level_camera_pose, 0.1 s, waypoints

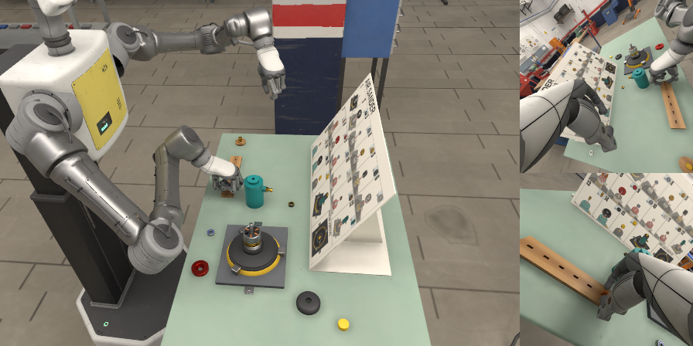R -142 892 933, 0 100 0, 99 0 -10, 6, tips 17 35 122, 19 67 124, 7 47 80, -11 43 71. L 3 676 1147, 0 100 0, -42 0 91, 14, tips 16 -29 122, 18 -72 124, 7 -47 80, -11 -43 72. Base. Camera 910, -3 66 75, 100 4 0
R465723483500600500599500490006t500500500i500500500m500500500r500500500 L501669537500600500458500591014t500500500i500500500m500500500r500500500 B500500500

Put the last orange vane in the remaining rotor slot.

R465723483500600500599500489000t501506500i500493500r500500498 L501669537500600500457500590015
